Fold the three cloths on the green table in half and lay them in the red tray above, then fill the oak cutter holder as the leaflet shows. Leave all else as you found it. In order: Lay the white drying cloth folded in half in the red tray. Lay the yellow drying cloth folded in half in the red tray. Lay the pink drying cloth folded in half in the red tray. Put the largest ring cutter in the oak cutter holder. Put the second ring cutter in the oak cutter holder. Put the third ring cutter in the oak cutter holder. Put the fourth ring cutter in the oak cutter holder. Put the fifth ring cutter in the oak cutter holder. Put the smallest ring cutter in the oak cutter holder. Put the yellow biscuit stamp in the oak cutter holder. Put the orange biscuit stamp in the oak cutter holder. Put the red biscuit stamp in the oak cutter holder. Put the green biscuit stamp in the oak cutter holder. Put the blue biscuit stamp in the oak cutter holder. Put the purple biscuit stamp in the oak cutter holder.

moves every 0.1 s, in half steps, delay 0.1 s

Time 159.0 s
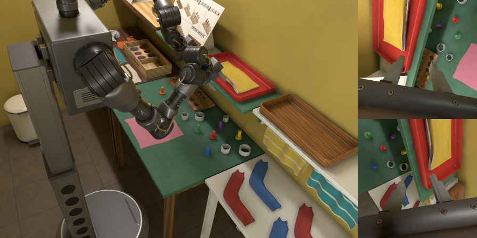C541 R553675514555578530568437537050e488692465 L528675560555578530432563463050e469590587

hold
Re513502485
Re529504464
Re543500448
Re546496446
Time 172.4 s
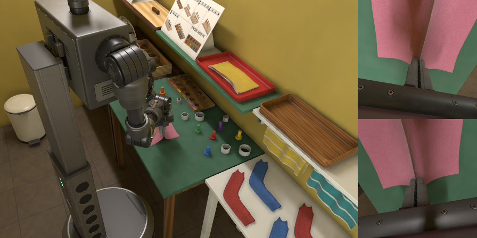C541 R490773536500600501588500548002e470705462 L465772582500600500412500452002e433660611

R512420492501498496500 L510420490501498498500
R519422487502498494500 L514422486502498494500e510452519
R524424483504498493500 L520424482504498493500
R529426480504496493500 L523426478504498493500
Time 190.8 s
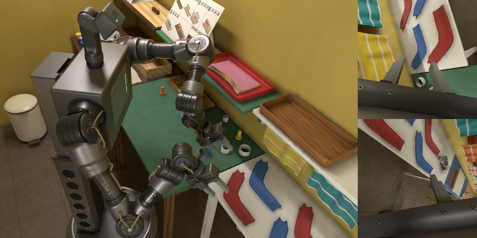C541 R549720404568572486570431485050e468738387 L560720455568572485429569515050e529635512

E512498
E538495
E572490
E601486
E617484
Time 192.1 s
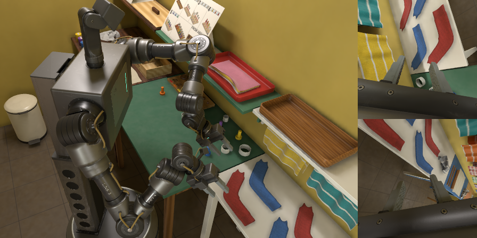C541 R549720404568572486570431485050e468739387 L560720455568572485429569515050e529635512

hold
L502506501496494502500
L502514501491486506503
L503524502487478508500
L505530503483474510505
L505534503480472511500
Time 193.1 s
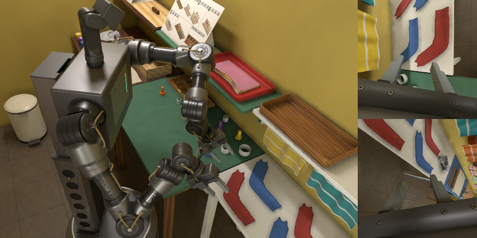C541 R549720404568572486571431485050e468739387 L561730456562578491423560478060e531646513

L505534503482472512500
L503532502482472512500
L504532501480472511504
L504532501480470511500e504528505
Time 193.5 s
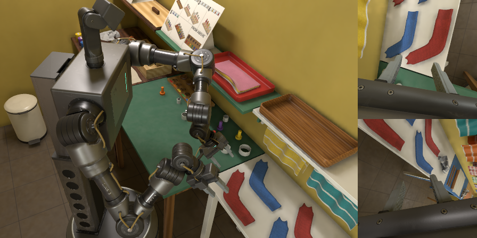C541 R549720404568572486571431485050e468739387 L562736456558581493425550458060e532651514

L506532502480470511500e504528508
L504532501480470511500e505526506
L504532501480472511504e506528512
L503534502482472512500
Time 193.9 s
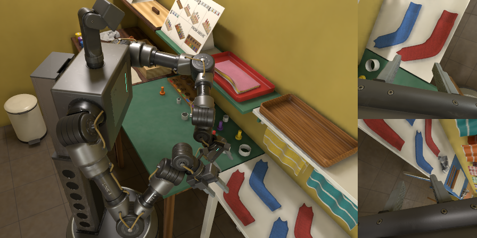C541 R549720404568572486570431485050e468738387 L563743456553585493434536434069e533658516

L504534501482472512500
L504532501480470511500
L504532501480470511505
L504532501480470511500
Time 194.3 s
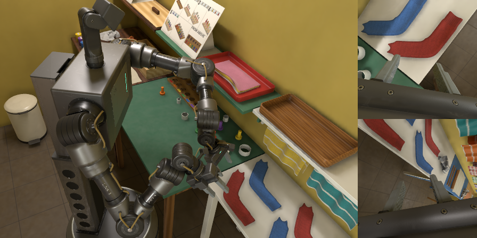C541 R549720404568572486571431485050e468739387 L564750457547588492447521418073e534666518

L504532501480472511500
L506530499481472509500
L504528501484476508500
L503520500487480508500
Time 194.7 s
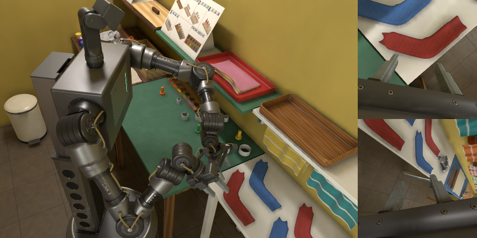C541 R549720404568572486570431485050e468739387 L565756457543590490462508408073e534671520

L502514501491486506503
L500508500
L500504500497498500500
hold
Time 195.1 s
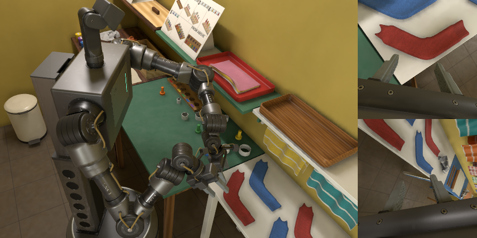C541 R549720404568572486570431485050e468739387 L566759457540591488472500404077e533675522

hold
hold
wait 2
Le499510502
L498498499e494538508
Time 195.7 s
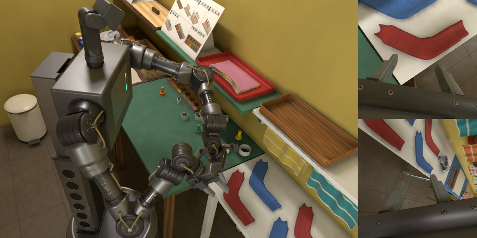C541 R549720404568572486570431485050e468739387 L566759457541591488471500404076e534675522

Le488564514
Le482576514
L502502501e479574509
Le473574503
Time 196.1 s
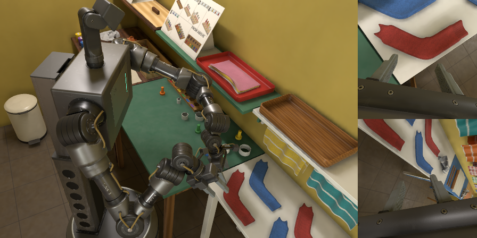C541 R549720404568572486570431485050e468739387 L566759456540591488471500404076e532685525

Le470572498
Le466570493
Le464566489
Le462562485
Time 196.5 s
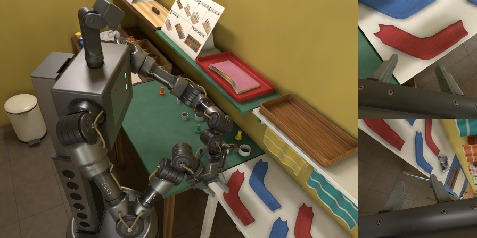C541 R549720404568572486571431485050e468739387 L566759456540591488471500404076e526699525

Le461556482
L500500500e458554480
Le455552478
Le453550476
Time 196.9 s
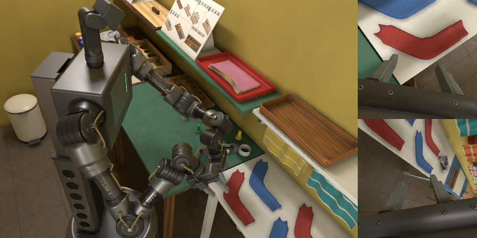C541 R549720404568572486571431485050e468739387 L566759456540591488471500404076e518711521

Le453548479
Le454544482
Le456540489
Le461536497
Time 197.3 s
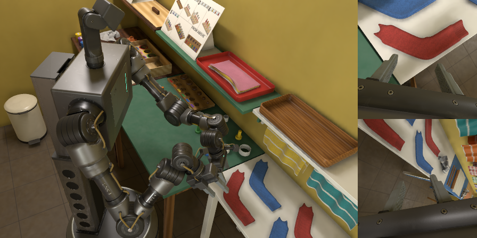C541 R549720404568572486571431485050e468739387 L566759456540591488471500404076e508721517

Le463532501
Le468528504
Le475524504
hold
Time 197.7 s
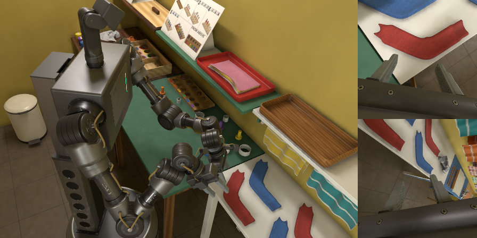C541 R549720404568572486570431485050e468739387 L566759456540591488472499404076e501727516

hold
hold
L505502521500498500500
L511504540500496500500
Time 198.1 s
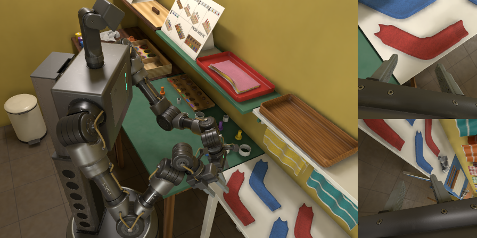C541 R549720404568572486571431485050e468739387 L566759457540591488472500404076e499729517

L519506563500492500500
L524508576500490500500
L529512584500490500500
L530512582500490500500
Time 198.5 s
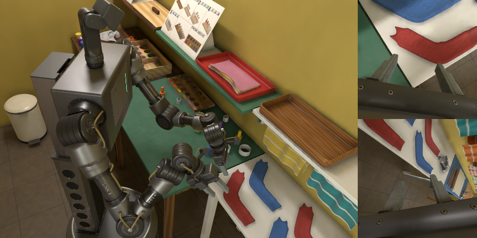C541 R549720404568572486570431485050e468739387 L570761470541591490477500403076e498732522

L534514580500490500500
L535514579500490500500
L539514579501490498500
L540514578501490498500
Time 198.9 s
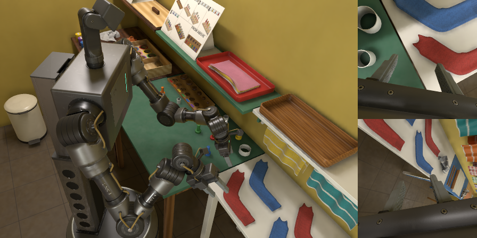C541 R549720404568572486570431485050e468739387 L577763486541591493484499401076e499733530

L543516577500490500500
L546518574500490500500
L548518574500492500500
L548518571500492500500
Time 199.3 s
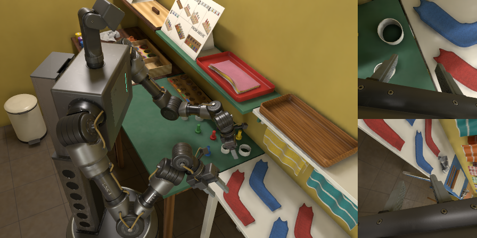C541 R549720404568572486570431485050e468739387 L586767501542591496490500400076e502732540

L546518567500492500500
L543516557500492500500e527472541
L535514547500494500500
L526510533501496498500
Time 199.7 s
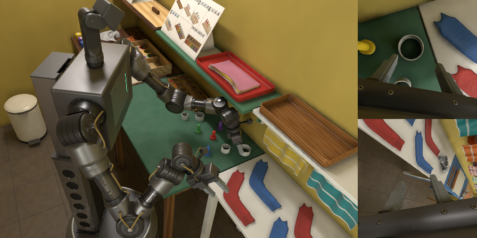C541 R549720404568572486570431485050e468739387 L596771514542591498496500400076e508727549

L513506516
hold
hold
hold
L504508501
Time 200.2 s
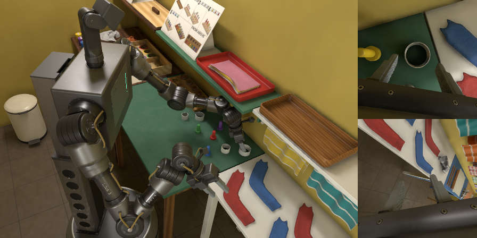C541 R549720404568572486570431485050e468739387 L598772517542591499497500400076e510725552

L507516500
L513526499
L516532499
L517534500
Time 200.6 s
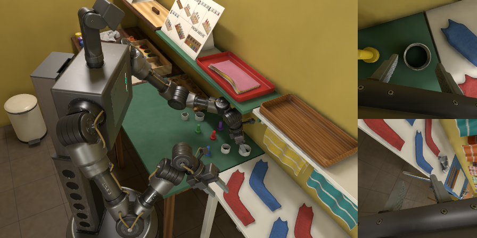C541 R549720404568572486570431485050e468739387 L600775517542591499497500400076e511724552

L516534502
L512528501
L510516500
L506506499
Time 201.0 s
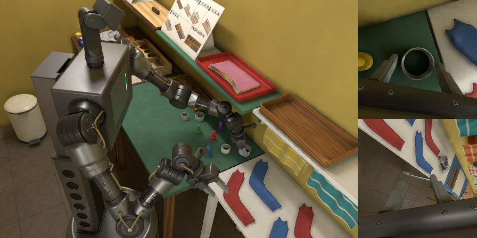C541 R549720404568572486570431485050e468739387 L603782517542591499497500400076e513722551

hold
hold
L497500500500500500497
hold
L500500500
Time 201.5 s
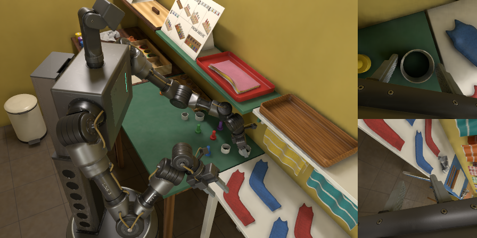C541 R549720404568572486570431485050e468739387 L604782517542591499497500400076e514721551

L500500500500498500497
hold
L500500500500500500497
hold
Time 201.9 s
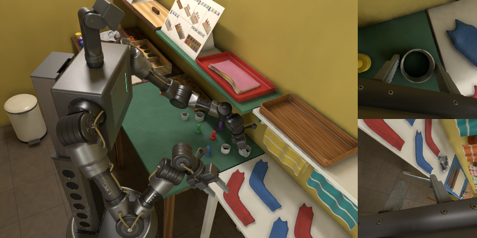C541 R549720404568572486570431485050e468739387 L603783517542591499498500400070e513721550

L500500500500500500497
hold
L500500500500500500497
hold
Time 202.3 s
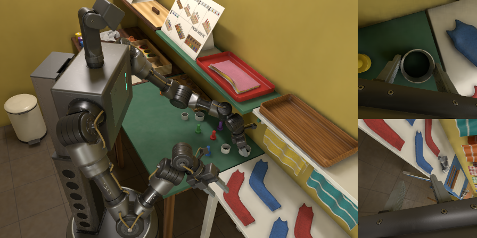C541 R549720404568572486570431485050e468739387 L604783517542591499498500400064e513721550

L500498500500500500497
hold
L500500500500500500497
hold
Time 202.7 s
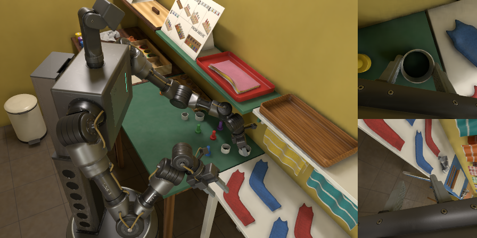C541 R549720404568572486570431485050e468739387 L604782517542591499498500400059e514721550

L500500500500500500497
hold
L500500500500500500497
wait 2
L494480501
L487458501
L471440506
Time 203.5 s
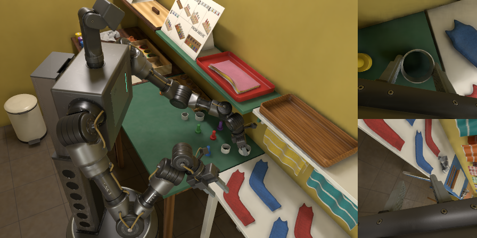C541 R549720404568572486571431485050e468739387 L602779517542591499497500400059e513722551

L453434511499498502500
L435442520499496502500
L426454528500492500500
L426474546500490500500
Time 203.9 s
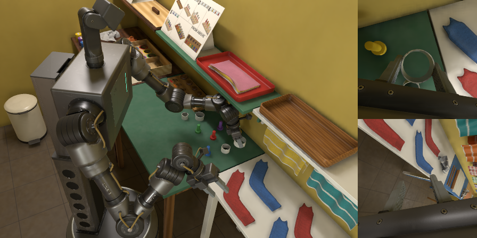C541 R549720404568572486571431485050e468739387 L593768520542591499499500400059e507728551

L434488561500488500500
L438498574502486501500
L441500576502486501500
L442502579502486501500
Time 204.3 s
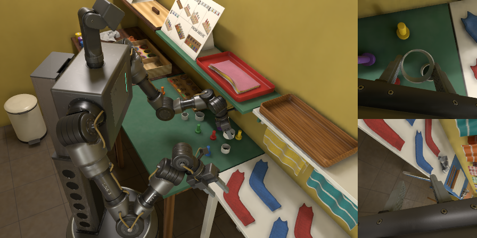C541 R549720404568572486571431485050e468739387 L580765532543590503508500400059e494738546

L443500577502488501500
L443500580502486501500e465516460
L446500579499486502500e473510461
L446502579499486502500e475508470
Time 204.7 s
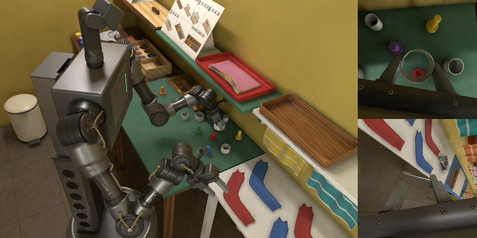C541 R549720404568572486570431485050e468739387 L569765549542590507517500401059e484743539

L447502578500488500500e479506475
L446500579502488501500
L446500579502486501500
L448500581500486500500
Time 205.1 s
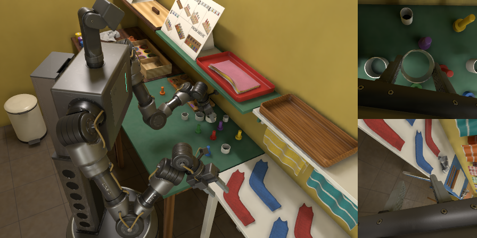C541 R549720404568572486570431485050e468739387 L558765565541591510525500403059e480744533

L449500582500486500500
L451500583502486501500
L452500581502486501500
L451500583500486500500
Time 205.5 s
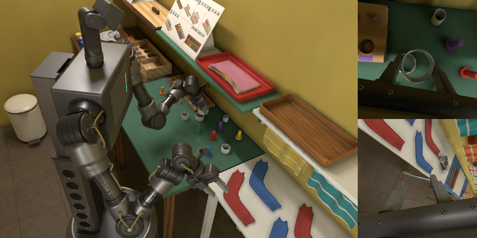C541 R549720404568572486570431485050e468739387 L548765581540591514534500406059e479744531

L453498584500488500500e522492511
L455498584500488500500e523492519
L457498585502486501500e521494529
L454500585502486501500
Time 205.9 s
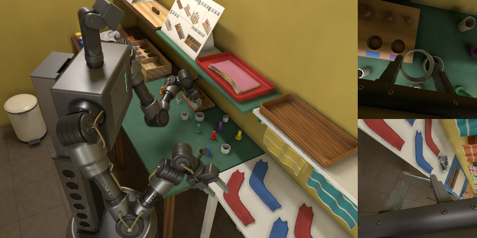C541 R549720404568572486570431485050e468739387 L539765598538591517542499409059e483743533

L456500586502488501500
L456500586500490500500
L459498586500490500500
L460498584500490500500
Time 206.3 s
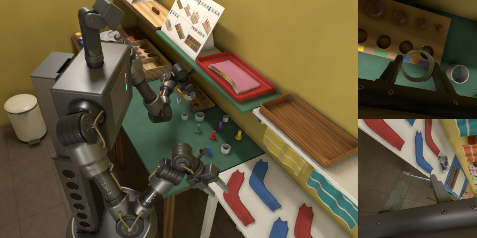C541 R549720404568572486570431485050e468739387 L530765616537591520549499413059e487742541

L461500585502490501500
L462500588502490501500
L461500590502492501500
L465500588500492500500
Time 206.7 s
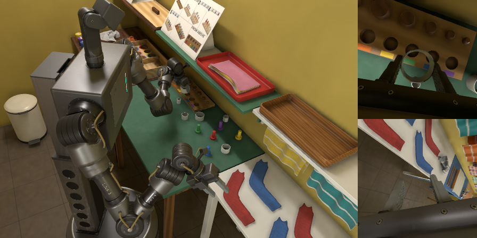C541 R549720404568572486570431485050e468739387 L523765634535591523555500416059e488741554

L468502587500492500500
L472502588500492500500
L474502592501492498500
L480502594501492498500
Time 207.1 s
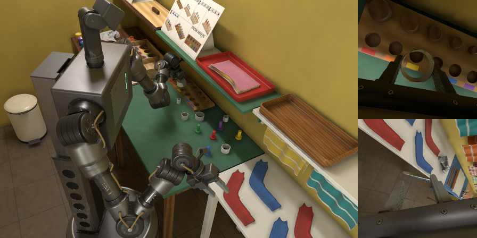C541 R549720404568572486570431485050e468739387 L517766652534591524559500419059e485740569

L487504594502494501500
L498506592502494501500
L510508590
L521510584501496498500
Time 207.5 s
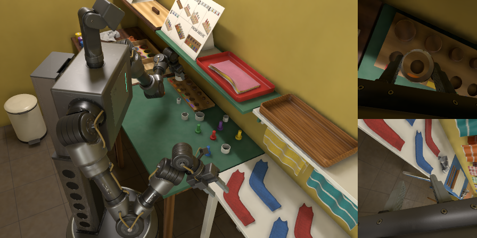C541 R549720404568572486570431485050e468739387 L515767671532591526563500422059e476737586

L528512574500496500500e468458580
L526510557500496500500
L518506540
L511504520
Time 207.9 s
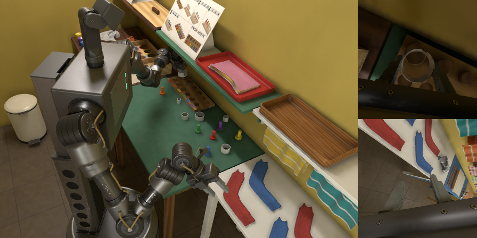C541 R549720404568572486570431485050e468739387 L520769685532591527565500424059e470729602

hold
hold
hold
hold
hold
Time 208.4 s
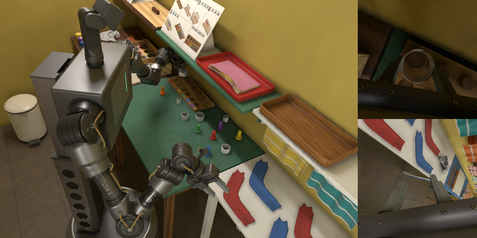C541 R549720404568572486570431485050e468739387 L521770686532591527565500424059e470727605

hold
L501498498
hold
L501500498
L501500498
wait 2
L504506505
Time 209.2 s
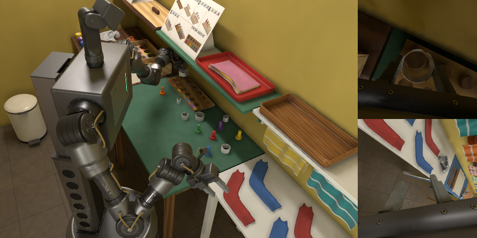C541 R549720404568572486570431485050e468739387 L521770686532591527565500424059e470727605

L507514507
L509518511
L507518510
L504514508
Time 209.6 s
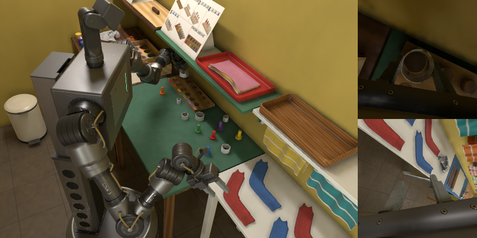C541 R549720404568572486570431485050e468739387 L523773688532591527565500424059e469725607

L502514501
L500512500
L500512500
L500512500
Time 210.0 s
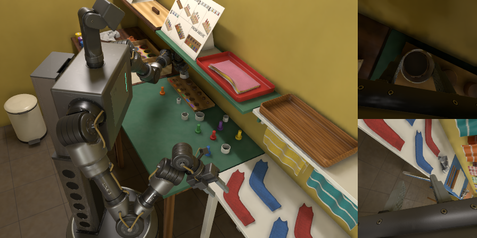C541 R549720404568572486570431485050e468739387 L523775688532591527565500424059e469725607

L500510500
L498508499
L498506499
hold
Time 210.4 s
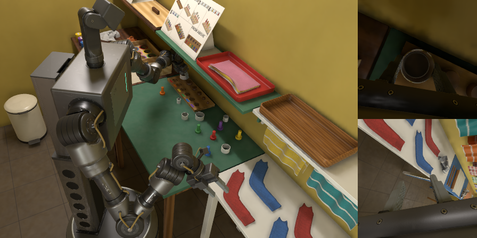C541 R549720404568572486570431485050e468739387 L523777688532591527565500424059e469725607

L500502500
hold
hold
L500502500500500500509
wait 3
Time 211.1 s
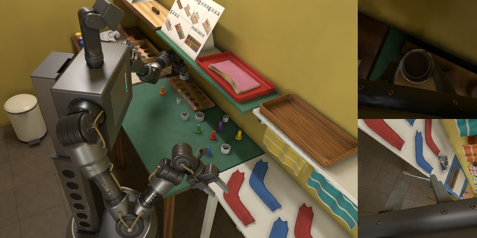C541 R549720404568572486570431485050e468739387 L523778688532591527565500424060e468725607

hold
hold
hold
hold
L498478499
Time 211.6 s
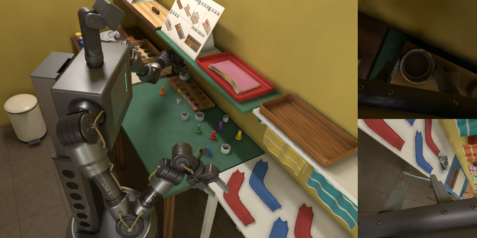C541 R549720404568572486570431485050e468739387 L523778688532591527565500424068e468725607

L496458492
L488450469500502500500
L481458440500504500500
L481470420500506500500
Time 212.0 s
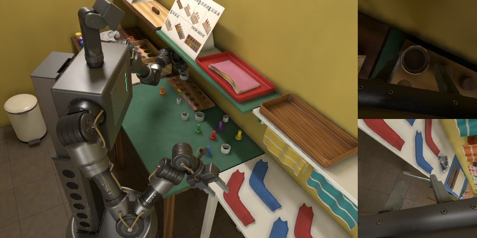C541 R549720404568572486570431485050e468739387 L522770684532591527564500423068e469727605

L486484406500508500500
L492494401500510500500
L498498398499510502500
L503498399499508502500
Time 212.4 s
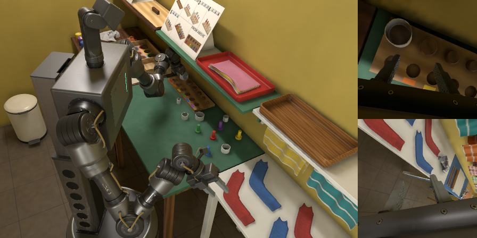C541 R549720404568572486571431485050e468739387 L519767663534590525559500419068e478737583

L507500400499508502500
L512502400500508500500
L518502402498508499500
L522502403498506499500
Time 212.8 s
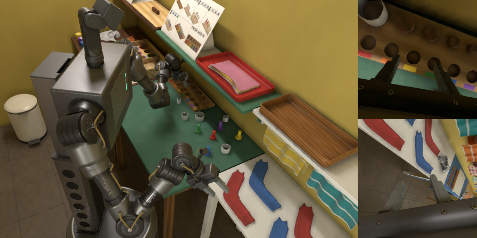C541 R549720404568572486570431485050e468739387 L520767646535590524555501417068e485740569

L525502403499506502500e520504416
L528502402499506502500e511504419
L530502406500506500500
L533502405500506500500
